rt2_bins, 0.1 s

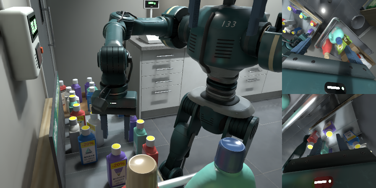R 554 8 182, 0 0 -100, 72 -69 0, 47. L 438 199 479, 0 0 -100, 0 100 0, 110. Base. Camera 834 409 529, -61 -67 -42, -74 67 1

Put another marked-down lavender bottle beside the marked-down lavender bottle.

0 128 128 115 128 128 128 147 128 128 128 128 128 128 0 128 128 128
